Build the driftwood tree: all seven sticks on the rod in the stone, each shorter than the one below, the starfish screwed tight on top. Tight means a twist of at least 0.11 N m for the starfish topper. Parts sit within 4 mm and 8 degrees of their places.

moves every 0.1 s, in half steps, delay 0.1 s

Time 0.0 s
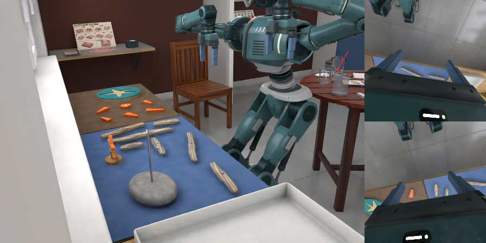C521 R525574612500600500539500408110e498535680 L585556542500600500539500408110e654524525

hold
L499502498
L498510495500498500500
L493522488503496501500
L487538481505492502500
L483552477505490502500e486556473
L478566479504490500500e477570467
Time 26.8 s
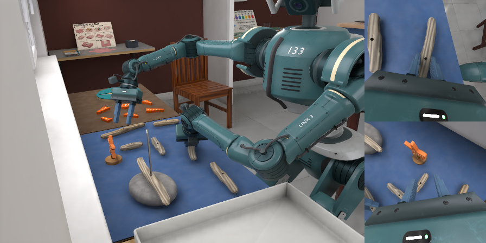C521 R437610527481586452407500537043e506552598 L500629518497577564600501505025e547597423

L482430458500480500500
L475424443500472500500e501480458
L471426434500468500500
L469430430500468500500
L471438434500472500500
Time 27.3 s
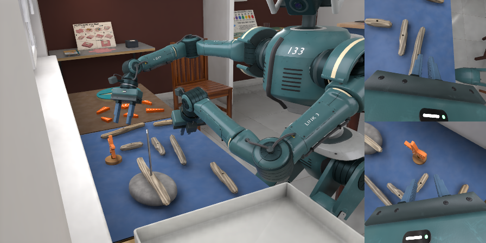C521 R437610527481586452407500537043e506552598 L493610503480577561596501529012e547591412

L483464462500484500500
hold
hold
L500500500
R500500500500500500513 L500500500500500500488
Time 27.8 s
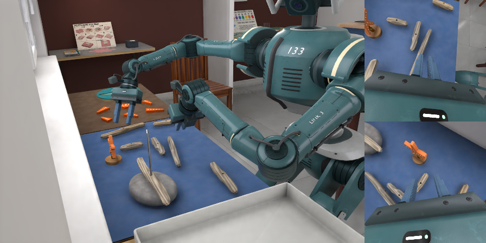C521 R437610527481586452407500537043e506552598 L491605499476577560593501536012e547588409

R500502509500504500500 L495506504500502500500
R499502522502508499500 L490516513500506500500
R499506546504514498500 L483532525500512500500
R497508567504522498500 L475546537500518500500
R496512585505528498500 L473554543500520500500
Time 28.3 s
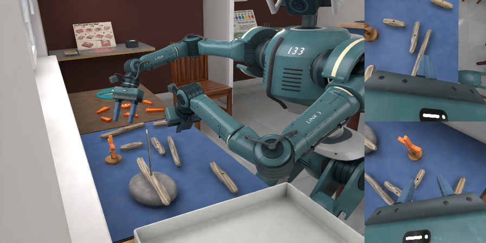C521 R436611536477587456411500546056e510552602 L487612503481577561596501528000e545589414

R495514598505534496500 L477552543500520500500
R496516605507536495500 L484542533500516500500
R496520605507536495500 L492528521500510500500
R493524593505532496500 L498514510
R492528576505526496500
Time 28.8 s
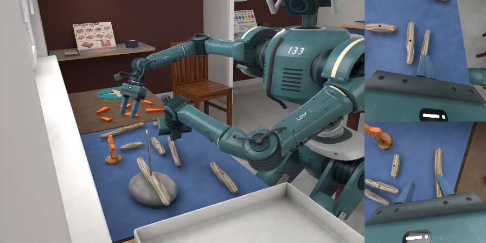C521 R435616562469589468430500571056e519553610 L484621511490577563599500516000e543591423

R492526547504518498500
R492522521502512499500
R494514507502506499500
hold
hold
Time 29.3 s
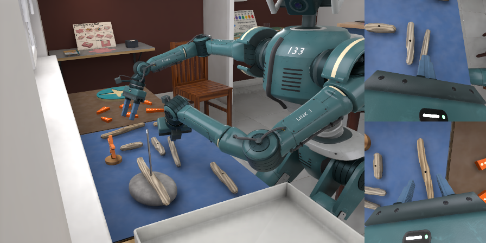C521 R434621568467591474437500578056e520553610 L484621511489577563599501516000e543591423

hold
L498506501
L496512500
L496522500500502500500
L493526499
L496524500
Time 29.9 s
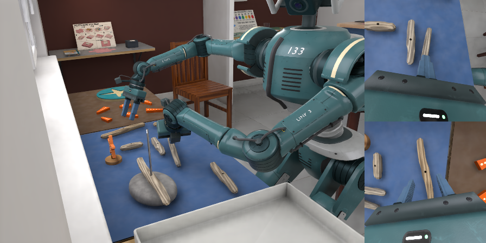C521 R434621568467591474437500578056e520553610 L483625511490577563599500515000e543592424

L498518501
L500512500
L500508500
hold
hold
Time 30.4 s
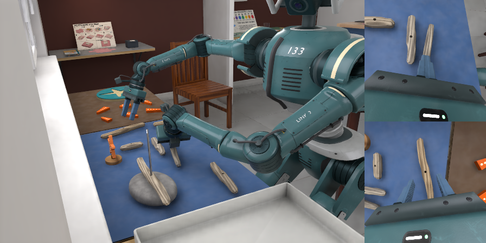C521 R434621568467591474437500578056e520553610 L483628511490577563599500515000e544593425

hold
L503502501
L509502500
L516504502
L521506504
L527506506
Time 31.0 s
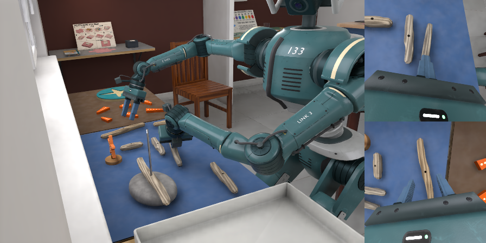C521 R434621568467591474437500578056e520553610 L485628511490577563599501515000e545594423

L526504504
L520496500
L513486494500500500540
L504480474500500500540
L499480457500500500540
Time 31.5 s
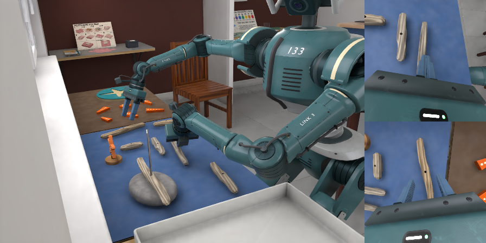C521 R434621568467591473437500578056e520553610 L490626510489577563599501515008e546594419

L496486456500500500540
L496492467
L498498481
hold
hold
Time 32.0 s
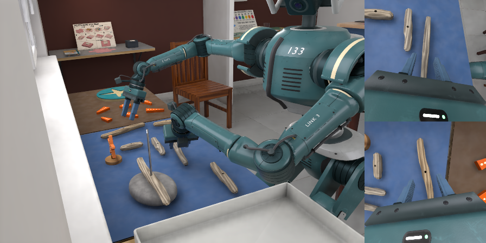C521 R434621568467591474437500578056e520553610 L489624502489577563599501515048e548593414

hold
L501502506500498500500
L503502516500496500500
L505508531500492500500
L504512540500490500500
L501520541500490500500
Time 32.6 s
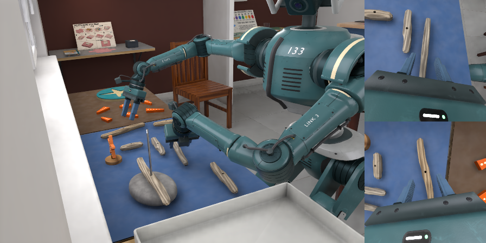C521 R434621568467591474437500578056e520553610 L490626507487577563598501520048e547595417

L496526537500490500500
L497524528
L498516516
L504506509
L510502502
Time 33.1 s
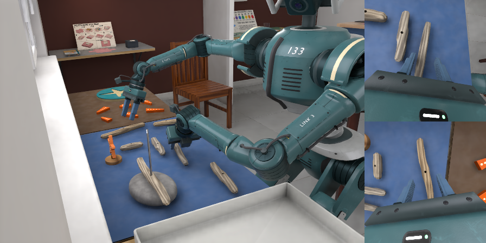C521 R434621568467591474437500578056e520553610 L489631514483577562597501525048e547597422

L512496501
L510490502
L511488504
L512488503e504504498
L515490504
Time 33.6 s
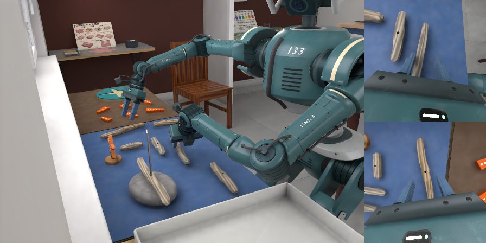C521 R434621568467591474437500578056e520553610 L492629515483577562597501525048e548597421

L518492505
L519496505
L522500506
L522500506
L521496504501500497508
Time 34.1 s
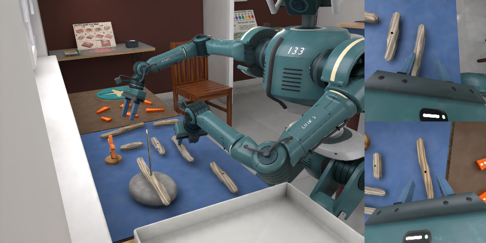C521 R434621568467591474437500578056e520553610 L497627516483577562597501525048e549598420

L513490494
L504482483500500500500
L493480464
L486484447
L485490450
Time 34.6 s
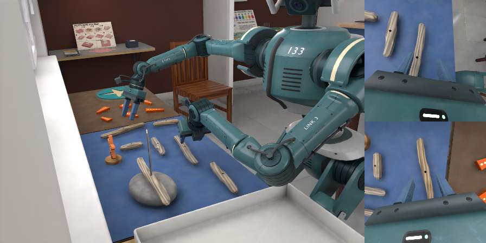C521 R434621568467591473437500578056e520553610 L499624511483577562597501525056e550597414

L487494464
L492498482
hold
hold
hold
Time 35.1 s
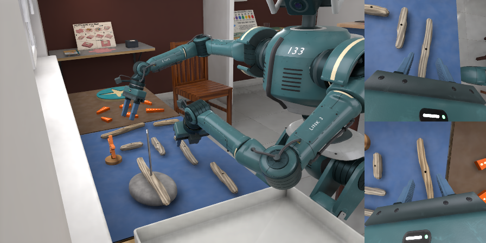C521 R434621568467591474437500578056e520553610 L496623504484577562597500525056e551596411

hold
L501506506
L499512512
L496524521
L493534529500498500500
L491540534
L492536532500498500500
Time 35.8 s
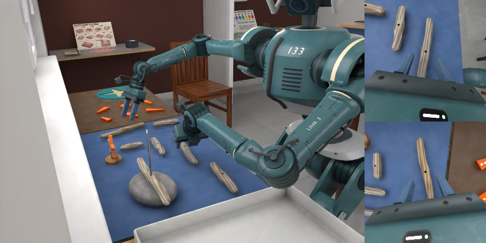C521 R434621568467591474437500578056e520553610 L495628510483577562597501525056e550598417

L494528522
L495518513
L497508508
hold
hold
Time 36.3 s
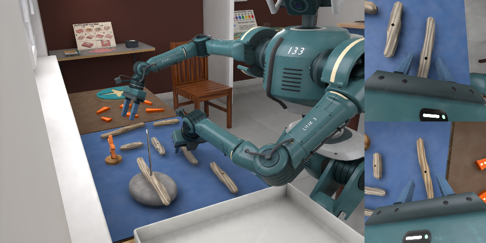C521 R434621568467591474437500578056e520553610 L494634514483577562597501526056e550599421

L500500500500500500460
L500500500500500500460
L500500500500500500460
L500500500500500500467
hold
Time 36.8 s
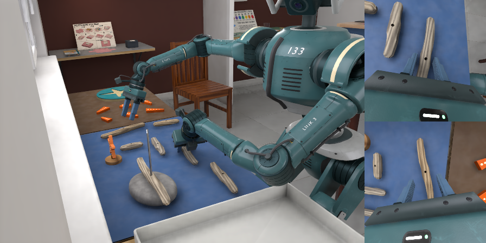C521 R434621568467591474437500578056e520553610 L494634514483577562597501526031e550599421

hold
hold
hold
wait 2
L501490497
L499474494
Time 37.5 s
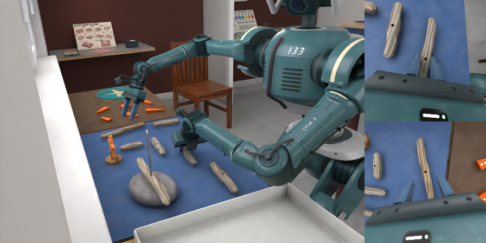C521 R434621568467591474437500578056e520553610 L494633514483577562597501526024e550599420

L493452484500494500500
L489434470500488500500
L484422454500482500500
L478418440500478500500
L475420432499474498500
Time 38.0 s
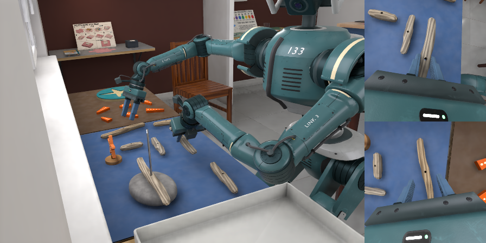C521 R434621568467591473437500578056e520553610 L490616504475577559592501538024e548593413

L474422426499474498500e501472462
L473424422500474500500
L472428421500472500500
L471430419500472500500
L472432416500474500500
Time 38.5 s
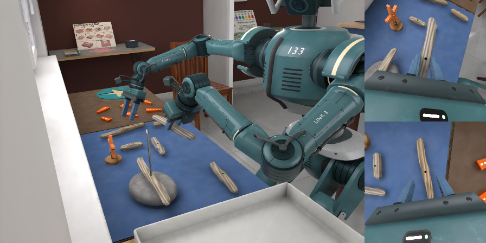C521 R434621568467591473437500578056e520553610 L483596484461577551580500560024e549584402

L471434414500474500500
L471438414500474500500
L472448421500476500500
L476460430500478500500
L483480451498484501500
